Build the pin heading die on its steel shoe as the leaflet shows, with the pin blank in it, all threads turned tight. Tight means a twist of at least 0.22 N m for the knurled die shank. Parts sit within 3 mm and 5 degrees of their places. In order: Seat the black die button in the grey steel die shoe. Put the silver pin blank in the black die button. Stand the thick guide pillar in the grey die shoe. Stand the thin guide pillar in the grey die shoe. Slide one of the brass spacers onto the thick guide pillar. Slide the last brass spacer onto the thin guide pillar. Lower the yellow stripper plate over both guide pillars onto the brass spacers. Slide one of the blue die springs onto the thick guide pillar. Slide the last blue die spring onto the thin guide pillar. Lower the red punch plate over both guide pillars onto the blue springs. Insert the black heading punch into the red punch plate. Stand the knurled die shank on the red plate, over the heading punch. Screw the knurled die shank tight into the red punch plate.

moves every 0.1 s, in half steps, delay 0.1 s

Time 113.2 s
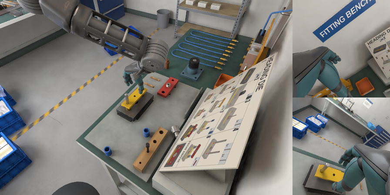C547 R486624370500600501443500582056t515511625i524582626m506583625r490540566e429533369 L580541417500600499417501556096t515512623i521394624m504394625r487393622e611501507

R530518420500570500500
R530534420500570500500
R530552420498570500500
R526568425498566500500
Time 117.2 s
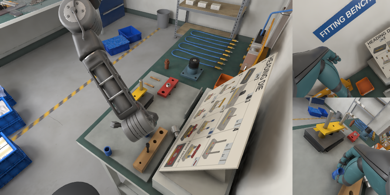C547 R496653340500600500532500595018t516531624i523563625m506564626r490541558e450556375 L580541417500600499417501556096t515512623i521394624m504394625r487393622e611501507

R497452515500512500500r500501498e435476504
R494438540500528498500
R491432561500540498500m500491496r500501499
R490428568500544498500t500515496m500490496r500501499e397392490
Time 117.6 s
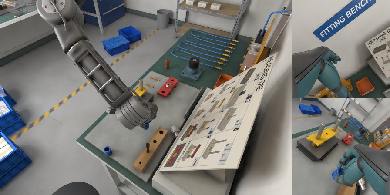C547 R494641347500600499548501588018t516531624i523563625m506564626r490542556e431546375 L580541417500600499417501556096t515512623i521394624m504394625r487393622e611501507

R494432567502542498500t500518495i499492498m500489496e430362470
R494440559502536498500e472354457
R497448552502532498500t500518494m500489495e510352451
R497454554502532498500i499493498e540350450
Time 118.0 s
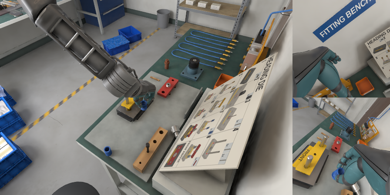C547 R494628361500600499570500572017t515531625i524563625m506564626r490543555e423516367 L580541417500600499417501556096t515512623i521394624m504394625r487393622e611501507

R494460559502538500500e548370467
R489464562500542500500e528402488
R489474552500536500500e501444504
R492490539500526500500e488480509
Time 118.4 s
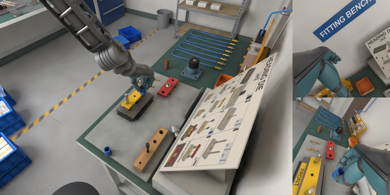C547 R492621373500600499587500550017t515531625i524563625m506564626r490543555e430495363 L580541417500600499417501556096t515512623i521394624m504394625r487393622e611501507

R498498529502520500500e482502510
R498500527502518500500
R498500527500516500500
R496500528500516500500
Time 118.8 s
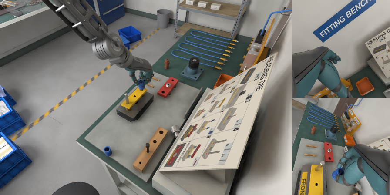C547 R491621380500600500593500537017t515531625i524563625m506564626r490543555e425495365 L580541417500600499417501556096t515512623i521394624m504394625r487393622e611501507

R496500529500518500500
R497500525500516500500
R499500523500512500500
R498500519500510500500
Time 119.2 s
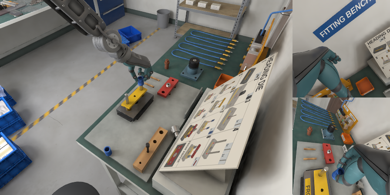C547 R491621385500600500596500527017t515531625i524563625m506564626r490543555e419498369 L580541417500600499417501556096t515512623i521394624m504394625r487393622e611501507

R496500517500512500500
R496500519500512500500
R500500516500508500500
R502500508
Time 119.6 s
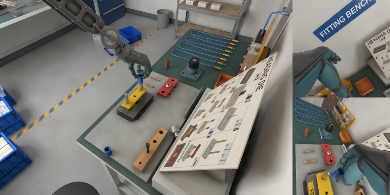C547 R490621389500600500598500519017t515531625i524563625m506564626r490543555e414501373 L580541417500600499417501556096t515512623i521394624m504394625r487393622e611501507

hold
hold
hold
R500500502
R499502506502500498500
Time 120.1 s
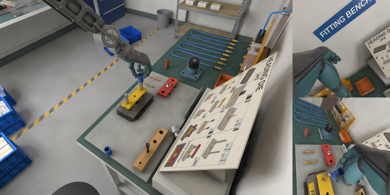C547 R490621389500600500598500519017t515531625i524563625m506564626r490543555e414501374 L580541417500600499417501556096t515512623i521394624m504394625r487393622e611501507

R500504510
R500504510
R500504510
R500504510
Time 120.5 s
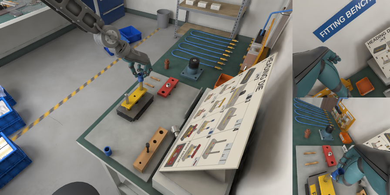C547 R490622391501600500598499519017t515531625i524563625m506564626r490543555e412503375 L580541417500600499417501556096t515512623i521394624m504394625r487393622e611501507

R500504508500500498500
R500506508
R499508506
R500510502
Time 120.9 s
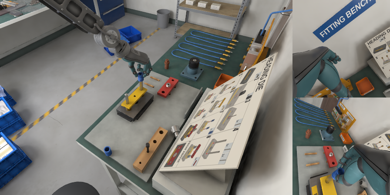C547 R490623393502600500598498519017t515531625i524563625m506564626r490543555e411505376 L580541417500600499417501556096t515512623i521394624m504394625r487393622e611501507

R500510500
R500510500
R500508500
hold
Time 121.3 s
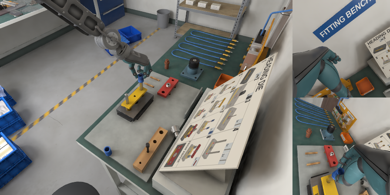C547 R490625393502600500598498519017t515531625i524563625m506564626r490543555e411507375 L580541417500600499417501556096t515512623i521394624m504394625r487393622e611501507

hold
hold
Rt500517495m500488495
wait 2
Re505498495
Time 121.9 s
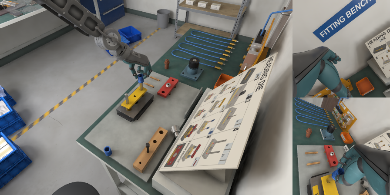C547 R490625393502600500598498519018t515530625i524563625m506563626r490543555e411507375 L580541417500600499417501556096t515512623i521394624m504394625r487393622e611501507

hold
Re507496492
hold
hold
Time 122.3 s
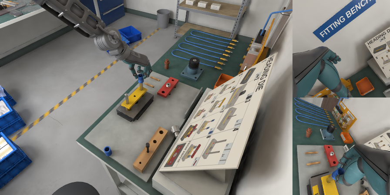C547 R490625393502600500598498519018t515530625i524563625m506563626r490543555e413506374 L580541417500600499417501556096t515512623i521394624m504394625r487393622e611501507

R502498500e505496493
Re510494490
R500500500
Re507498492
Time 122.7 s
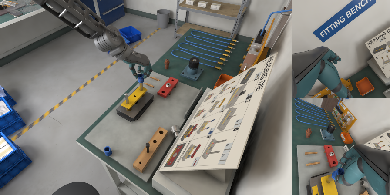C547 R490625393502600500598498519018t515530625i524563625m506563626r490543555e414505373 L580541417500600499417501556096t515512623i521394624m504394625r487393622e611501507

hold
Re505496493
Re507496492
hold
